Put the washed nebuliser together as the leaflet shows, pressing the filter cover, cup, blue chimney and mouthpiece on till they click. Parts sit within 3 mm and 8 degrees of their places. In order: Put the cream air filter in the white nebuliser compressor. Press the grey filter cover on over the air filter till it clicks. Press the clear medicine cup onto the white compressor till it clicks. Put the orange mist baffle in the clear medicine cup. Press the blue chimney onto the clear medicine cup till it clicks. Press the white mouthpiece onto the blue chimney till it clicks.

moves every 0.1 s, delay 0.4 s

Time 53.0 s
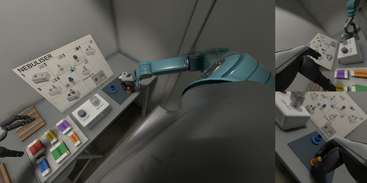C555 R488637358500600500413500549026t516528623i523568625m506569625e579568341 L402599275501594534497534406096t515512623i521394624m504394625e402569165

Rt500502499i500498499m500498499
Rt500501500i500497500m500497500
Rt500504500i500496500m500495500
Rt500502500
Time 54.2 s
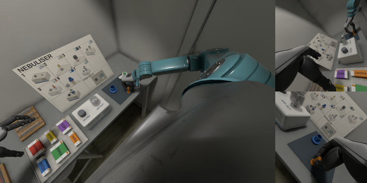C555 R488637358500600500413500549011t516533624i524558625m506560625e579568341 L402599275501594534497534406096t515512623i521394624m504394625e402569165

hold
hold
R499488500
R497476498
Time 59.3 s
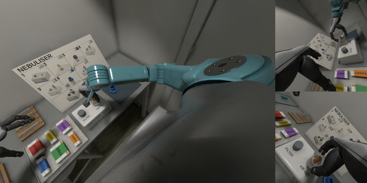C555 R446613325499600501413499549051t515513624i524579625m506579625e534584339 L403599275501594534497534406096t515512623i521394624m504394625e402569165

R500494500
R500484500
R502478506
R508478517
R514490529e521486513
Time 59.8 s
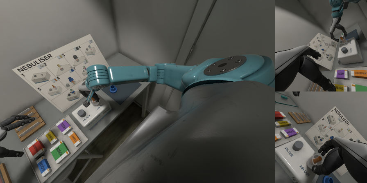C555 R446613325500600501413499549046t516516624i524577625m506577625e533583339 L403599275501594534497534406096t515512623i521394624m504394625e402569165

R517510538
R518526541499500500500
R518533540
R517534538
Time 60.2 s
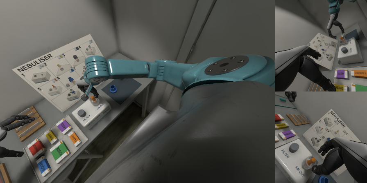C555 R448604330499600501413499549046t516517624i524577625m506577625e537579343 L403599275501594534497534406096t515512623i521394624m504394625e402569165

R517534536
R515530532
R512525526
R508516517
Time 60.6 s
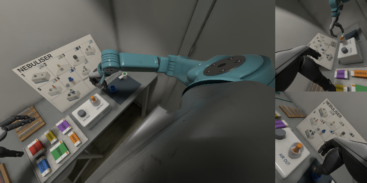C555 R456615347500600499413500549046t515517624i524577625m506577625e550578344 L403599275501594534497534406096t515512623i521394624m504394625e402569165

R503507508
hold
R500500500500500499500
hold
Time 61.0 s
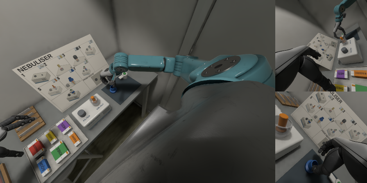C555 R461627359499600499413500549046t515517624i524577625m506577625e556577344 L402599275501594534497534406096t515512623i521394624m504394625e402569165

hold
R500514499
R499527499
R500529499
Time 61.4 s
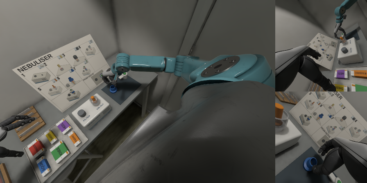C555 R462628361500600500413500549046t515517624i524577625m506577625e556577344 L402599275501594534497534406096t515512623i521394624m504394625e402569165

R500522500
R500512500
hold
R500501500
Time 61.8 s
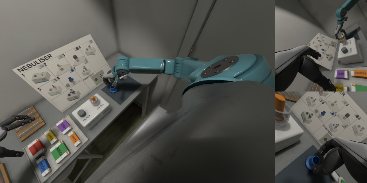C555 R462635360500600499413501549046t515517624i524577625m506577625e555581342 L402599275501594534497534406096t515512623i521394624m504394625e402569165

hold
Rt500502500i500498500m500498500
Rt500507500i500492500m500492500
Rt500511500i500489500m500489500
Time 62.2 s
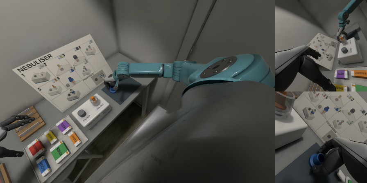C555 R462640360500600500413500549046t515517624i524577625m506577625e555582341 L403599275501594534497534406096t515512623i521394624m504394625e402569165

Rt500502500i500500501m500499500
Rt500506499i500499500m500498499
Rt500498500i500496500m500496500
Rt500502500i500496500m500497500
Rt500505499i500497499m500497499
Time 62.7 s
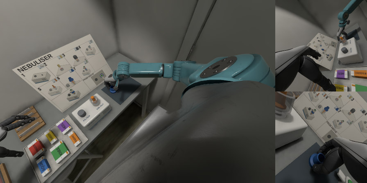C555 R462640360500600500413500549030t516524624i524569625m506569625e555582341 L403599275501594534497534406096t515512623i521394624m504394625e402569165

Rt500507499m500500499
Rt500508499i499498500m500498500
Rt500506499i499497500m500497500
hold
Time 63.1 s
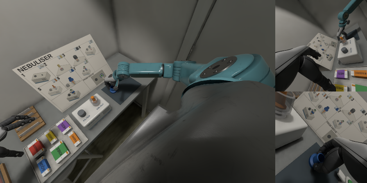C555 R462640360500600500413500549029t515524624i524567626m506568625e555582341 L402599275501594534497534406096t515512623i521394624m504394625e402569165

Ri500496499m500496499
R500500501
hold
hold
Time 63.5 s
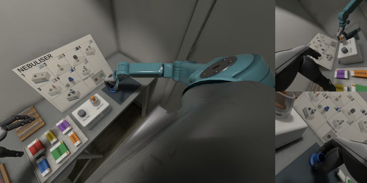C555 R462640360500600500413500549027t515526624i524568626m506568625e555582341 L402599275501594534497534406096t515512623i521394624m504394625e402569165

hold
R500488499
R499475497e502489507
R496464492
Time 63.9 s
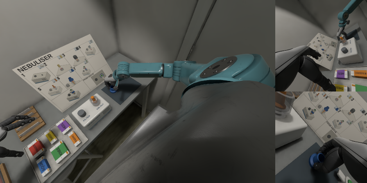C555 R462640361500600500413500549027t515526624i524567625m506568625e555582341 L402599275501594534497534406096t515512623i521394624m504394625e402569165

R493459486499500499500
R489457480
R487458475499500498500
R487459473499500498500
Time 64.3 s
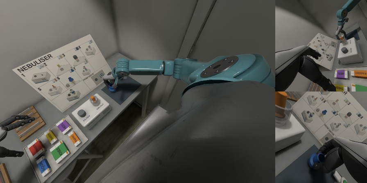C555 R461631359500600500413500549027t515526624i524567625m506568625e555578343 L402599275501594534497534406096t515512623i521394624m504394625e402569165

R486459472498500498500
R485463470498500498500
R483468466499500498500
R481480463499500498500
